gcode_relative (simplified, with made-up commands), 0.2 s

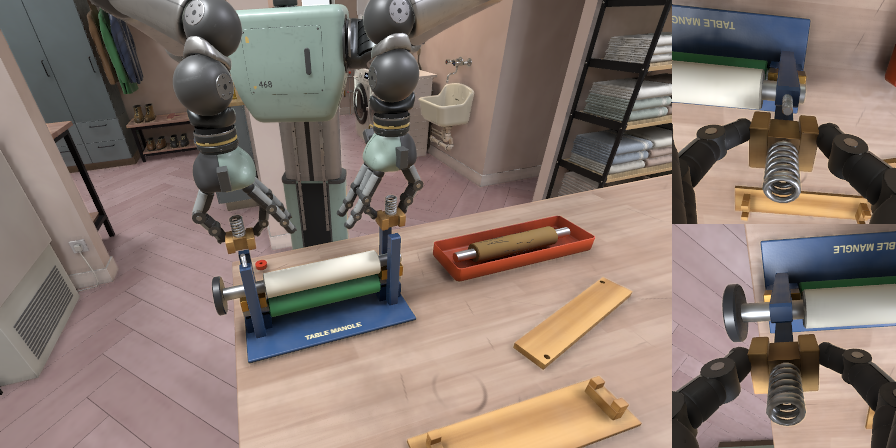R 589 5 234, -1 0 -100, -39 92 1, 40, tips 0 -30 144, 23 86 142, 0 28 146, -23 86 142. L 485 258 221, 0 -1 -100, -39 92 -1, 40, tips 0 30 144, 23 -84 143, 0 -28 146, -23 -84 143. Base. Camera 1071 243 544, -85 -12 -52, -11 99 -5

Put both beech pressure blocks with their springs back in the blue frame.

T1 G91 G1 X0.4 Y-0.1 Z-13.1 A0.0 B0.0 C0.0 S25.0
T2 G91 G1 X-0.6 Y0.1 Z-6.0 A0.0 B0.0 C0.0 S25.0
